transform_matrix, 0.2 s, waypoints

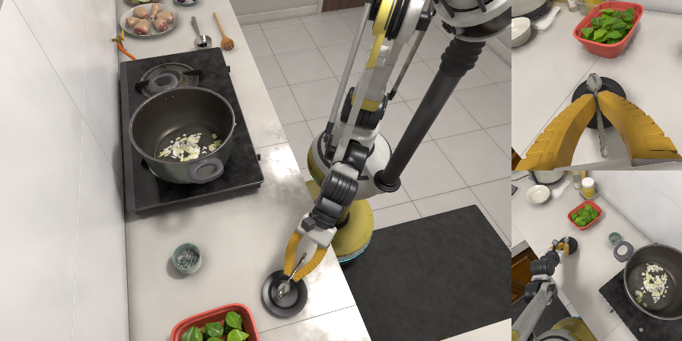R 411 437 916, 56 48 -68, 65 -76 0, 3. Camera 574 680 1782, -15 -56 -82, -97 26 0
matrix: 0.519 0.647 0.558 0.411 0.438 -0.762 0.477 0.437 0.735 -0.003 -0.679 0.916; gripper: 0.003

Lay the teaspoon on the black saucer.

matrix: 0.522 0.651 0.551 0.410 0.450 -0.759 0.471 0.438 0.725 0.002 -0.689 0.905; gripper: 0.000
